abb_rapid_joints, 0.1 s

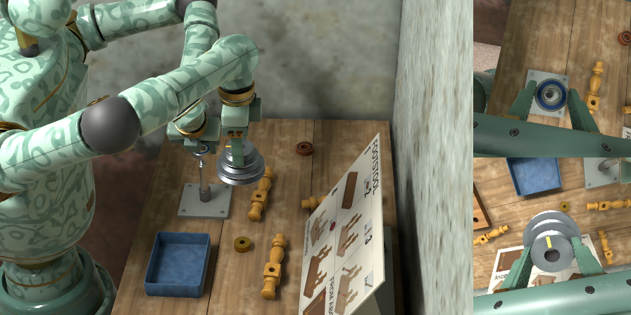R joints 135 22 -112 89 -89 101 -153, 514 -101 1074, -1 1 -100, 0 100 1, 56. L joints 116 11 -110 110 142 -123 44, 403 104 925, 2 50 -87, 100 -7 -1, 46. Torso joints 259. Base. Camera 659 -1313 1992, -10 79 -61, 100 8 -5
T_ROB_R: MoveAbsJ [135.4,22.1,-112.1,88.5,-89.2,101.4,-153.0], vmax, fine, tool0;
T_ROB_R: g_MoveTo 55.7;
T_ROB_L: MoveAbsJ [115.5,10.6,-110.1,110.0,141.9,-122.8,43.8], vmax, fine, tool0;
T_ROB_L: g_MoveTo 46.1;
Set_torso [258.5];
Set_base [0.0,0.0,0.0];

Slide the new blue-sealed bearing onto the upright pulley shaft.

T_ROB_R: MoveAbsJ [135.7,22.1,-112.1,88.5,-89.1,101.6,-153.1], vmax, fine, tool0;
T_ROB_R: g_MoveTo 42.3;
T_ROB_L: MoveAbsJ [112.8,10.2,-110.3,109.7,139.8,-123.0,44.9], vmax, fine, tool0;
T_ROB_L: g_MoveTo 33.1;
Set_base [-0.1,0.0,0.0];
